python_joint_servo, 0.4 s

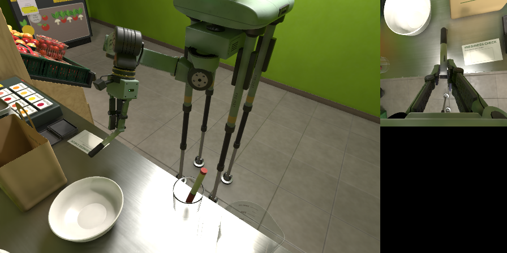R joints 66 98 -58 120 -82 96 64, 675 -15 119, 37 10 -92, -10 -98 -15, 15. Torso joints 618. Camera 1001 444 580, -65 -40 -65, -57 82 7
arm.servo_j([1.150, 1.706, -1.014, 2.093, -1.430, 1.678, 1.124])
arm.gripper.move(0.015)
torso.move(0.618)

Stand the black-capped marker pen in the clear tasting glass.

arm.servo_j([1.046, 1.854, -1.028, 1.879, -1.221, 1.694, 1.343])
arm.gripper.move(0.000)
